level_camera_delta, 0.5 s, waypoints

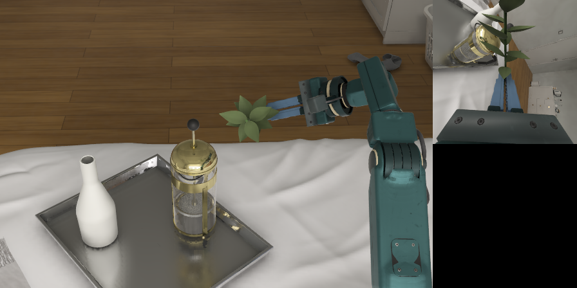R 88 594 858, -81 48 34, -20 -77 60, 3. Camera 845, 1 61 79, 100 -1 0

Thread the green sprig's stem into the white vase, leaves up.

R390399490475524540502
